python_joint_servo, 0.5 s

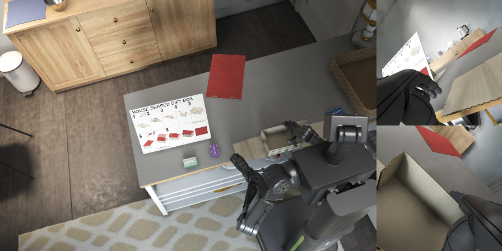R joints -3 10 -32 114 -14 -79 37, 408 -82 810, -4 0 -100, 100 -6 -4, 81, tips 14 -32 89, 23 123 79, 4 130 84, -16 123 81, -32 104 71. L joints -20 30 -30 101 -70 -42 108, 399 233 750, 56 4 -83, -79 -27 -55, 56, tips 13 -5 105, 17 -74 105, 4 -74 105, -11 -74 102, -23 -75 91. Torso joints 773. Base. Camera -323 552 2518, 51 -6 -86, -30 -95 -12
right.servo_j([-0.049, 0.182, -0.559, 1.996, -0.237, -1.372, 0.653])
right.gripper.move(0.081)
right.move_thumb(0.014, -0.032, 0.089)
right.move_index(0.023, 0.123, 0.079)
right.move_middle(0.004, 0.130, 0.084)
right.move_ring(-0.016, 0.123, 0.081)
right.move_little(-0.032, 0.104, 0.071)
left.servo_j([-0.349, 0.524, -0.521, 1.758, -1.217, -0.740, 1.893])
left.gripper.move(0.056)
left.move_thumb(0.013, -0.005, 0.105)
left.move_index(0.017, -0.074, 0.105)
left.move_middle(0.004, -0.074, 0.105)
left.move_ring(-0.011, -0.074, 0.102)
left.move_little(-0.023, -0.075, 0.091)
torso.move(0.773)
base.move(0.000, 0.000, 0.000)

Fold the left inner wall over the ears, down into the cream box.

right.servo_j([-0.049, 0.184, -0.558, 1.990, -0.242, -1.354, 0.657])
right.move_thumb(0.012, -0.031, 0.090)
right.move_index(0.024, 0.126, 0.073)
right.move_middle(0.004, 0.129, 0.084)
right.move_ring(-0.014, 0.128, 0.074)
right.move_little(-0.032, 0.105, 0.071)
left.move_index(0.017, -0.073, 0.105)
